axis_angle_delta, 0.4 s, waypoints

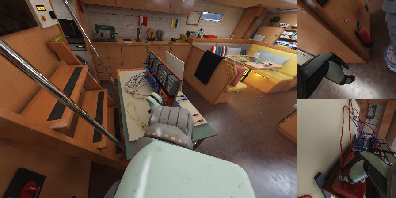R 86 -639 908, -58 -41 -70, 57 -82 0, 2, tips 7 26 104, 14 44 106, 6 38 53. L 130 339 537, 0 0 -100, -99 17 0, 13, tips 13 -21 105, 13 -57 105, 5 -37 62. Base. Head -72 40. Camera 60 -80 1416, 17 -73 -66, -95 -30 8

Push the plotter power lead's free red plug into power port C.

right position: 0.0 -0.1 0.0; rotation: 0.11 -0.60 0.79 0.2; gripper: 0.4; thumb: -0.1 -0.3 0.0; index: 0.0 0.1 0.0; middle: 0.0 0.0 0.0
left position: 0.0 0.0 0.0; rotation: 0.88 0.48 0.02 0.1; thumb: 0.0 0.0 0.0; index: 0.0 0.0 0.0; middle: 0.0 0.0 0.0
base: 0.0 0.0 0.0
